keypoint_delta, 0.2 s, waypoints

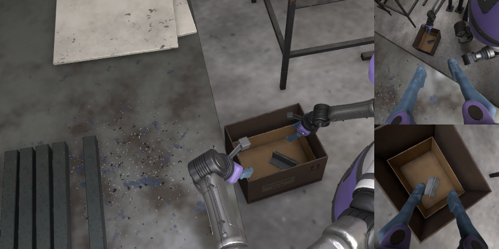R 280 1810 1139, -40 89 22, 48 0 88, 50. L 29 1211 663, 35 82 45, 79 0 -61, 49. Camera 2093, -7 83 55, 100 9 0

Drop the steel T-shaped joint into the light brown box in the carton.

R493469502515507492515507492 L500500500500500500500501500
